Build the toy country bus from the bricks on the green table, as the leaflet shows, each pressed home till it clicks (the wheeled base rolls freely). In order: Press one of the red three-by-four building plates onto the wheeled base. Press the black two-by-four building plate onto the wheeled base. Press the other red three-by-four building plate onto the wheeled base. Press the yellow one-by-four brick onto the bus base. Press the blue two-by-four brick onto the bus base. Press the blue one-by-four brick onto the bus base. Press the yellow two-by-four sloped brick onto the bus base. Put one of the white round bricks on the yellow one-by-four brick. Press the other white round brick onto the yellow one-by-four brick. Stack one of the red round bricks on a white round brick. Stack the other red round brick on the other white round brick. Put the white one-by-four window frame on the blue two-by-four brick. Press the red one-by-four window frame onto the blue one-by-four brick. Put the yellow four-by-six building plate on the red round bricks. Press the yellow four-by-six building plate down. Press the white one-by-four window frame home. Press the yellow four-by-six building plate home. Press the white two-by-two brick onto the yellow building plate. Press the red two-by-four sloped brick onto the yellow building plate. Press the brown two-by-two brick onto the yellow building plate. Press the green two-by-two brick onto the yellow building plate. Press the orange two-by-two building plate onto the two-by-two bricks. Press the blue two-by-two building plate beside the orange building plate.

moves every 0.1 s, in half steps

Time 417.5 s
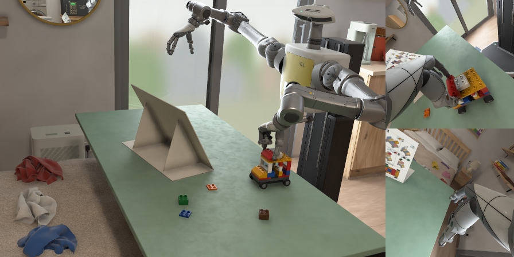C520 R493604819500600500407500463104t509490633i525612635m506613635r489613631e566573891 L579656622498600501540502408038t512488634i518415635m507452568r489454560e668610606

L497530497
L499534496t508464493
L497534494t503465493
L497532494t503464493
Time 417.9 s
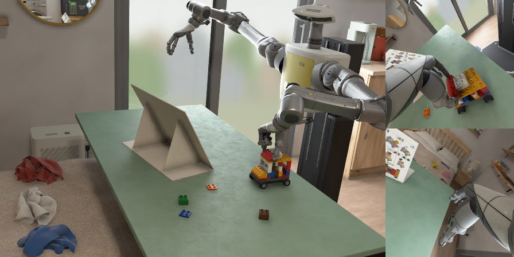C520 R493605820500600500407500463104t509490633i525612635m506613635r489613631e566573891 L579657622498600501540502408038t512488634i517415635m507452568r489454560e667611606

Lt503464493
Lt503464493
L499532496t503464493
Lt503464493
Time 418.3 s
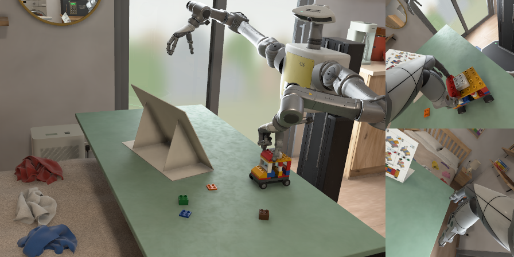C520 R493605820500600500407500463104t509490633i525612635m506613635r489613631e566573891 L579657622498600500540501408039t512488634i517416635m507452568r489454560e667611606

L500528494t503464493
L500522494t503464493
L497514494t503464493
L497508494t503464493
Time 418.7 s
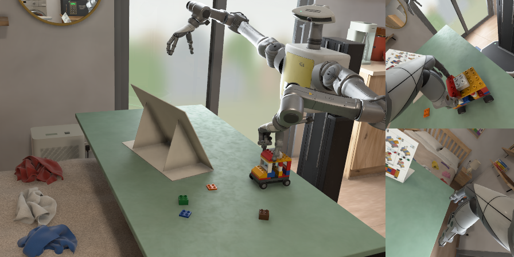C520 R493605819500600500407500463104t509490633i525612635m506613635r489613631e566573891 L579657622498600501540502408039t512488634i517416635m507452568r489454560e667611606

L497506494t503464493
L499506496t503464493
Lt503465493
Lt503465493
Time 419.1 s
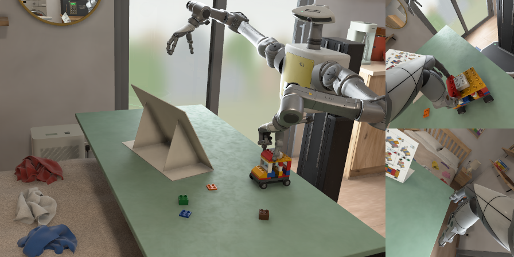C520 R493604819500600500407500463104t509490633i525612635m506613635r489613631e566573891 L580656622498600501540502408039t512488634i518415635m507452568r489454560e667610606

Lt503464493
Lt503464493
Lt503464493
Lt501482498i501518497
L497506494t500500499i500501500
L497504494t500501500i500499500
hold
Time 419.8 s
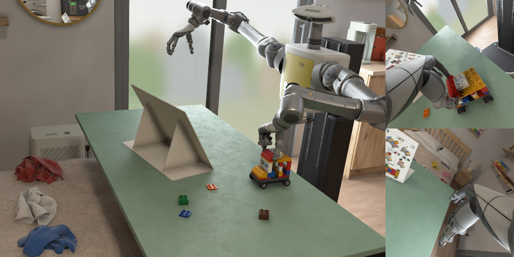C520 R493604819500600500407500463104t509490633i525612635m506613635r489613631e566573891 L580656622498600501540502408041t512490633i517413635m507452568r489454560e668610606

Lt500500501i500501500
Lt500501500i501500500
L497492497t499504500i500496500m500500501r500500501
L497470497t499505500i499492500m500501506r500502505
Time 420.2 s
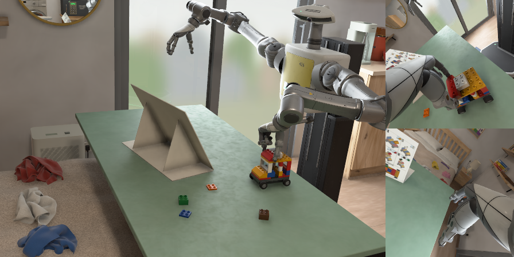C520 R493604819500600500407500463104t509490633i525612635m506613635r489613631e566573891 L580656622498600501540502408044t512492634i518411635m507452568r489454560e668610606

L494454481500492500500t500503500m500502508r500503507
L490452457500480500500t500500501i499497500m500501508r500502507
L484466433500470500500t500499500m500500506r500501506
L482492413500466500500
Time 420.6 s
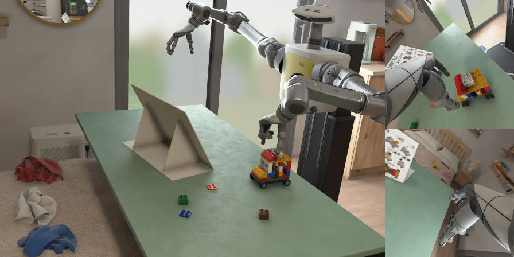C520 R493604819500600500407500463104t509490633i525612635m506613635r489613631e566573891 L578646614498600501551502414049t511494634i516405635m507453578r489457569e668605606

L480514402500464500500m500500502e528472504
L480526399500462500500r500500501e525476501
L481530400499462499500
L483534402497462500500
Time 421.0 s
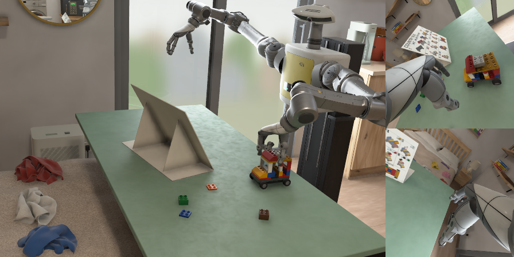C520 R493604819500600500407500463104t509490633i525612635m506613635r489613631e566573891 L575650594499600502572502431048t511493634i516405635m507453580r489457571e665607606

L483538402497462500500
L481540403497462500500
L481542403497462500500
L481542403497464500500
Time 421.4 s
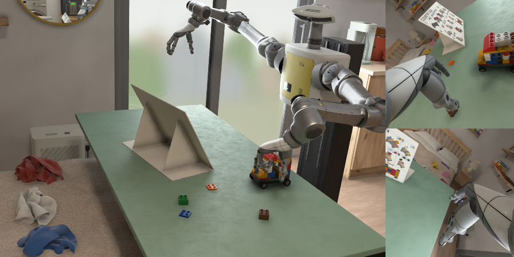C520 R493604819500600500407500463104t509490633i525612635m506613635r489613631e566573891 L571657575500600501588501452048t511493634i516405635m507453580r489457571e659612606

L482542405497464500500
L484540412497466500500
L487534425497472500500
L490526442497478500500
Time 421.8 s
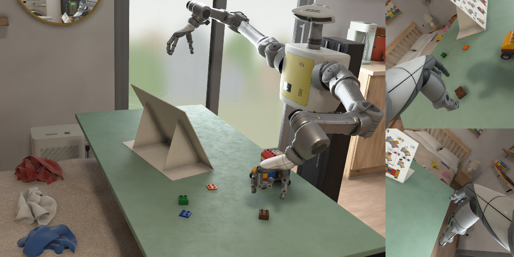C520 R493604819500600500407500463104t509490633i525612635m506613635r489613631e566573891 L569664558500600502597500474048t511493634i516405635m507453580r489457571e649616607

L492518461496486501500
hold
L496506490
hold
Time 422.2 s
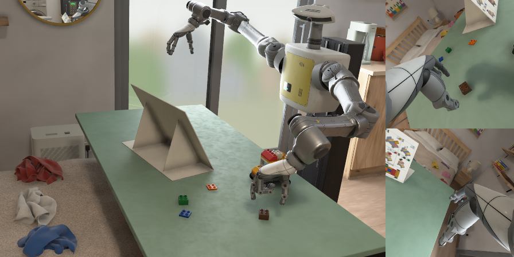C520 R493604819500600500407500463104t509490633i525612635m506613635r489613631e566572891 L568666554499600500598501480048t511493634i516405635m507453580r489457571e647617607

hold
hold
L495520507500496500500t501497500i500505500
L494538520500492500500t501493500i500508500e571494494
L495556518500492500500t502491500i500510500
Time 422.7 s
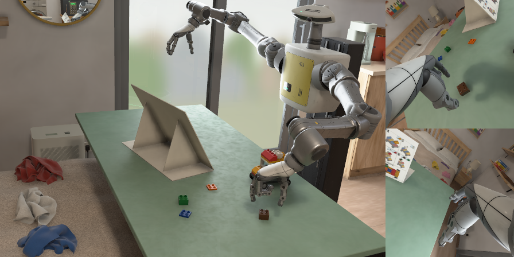C520 R493604819500600500407500463104t509490633i525612635m506613635r489613631e566573891 L567669556500600500598500482043t512490634i516410635m507453580r489457571e650618607

L497564508500492500500t502490500i500506500
L497558500t501492500i500505500
L497544497t500499500i500505500
L497524494t500500501
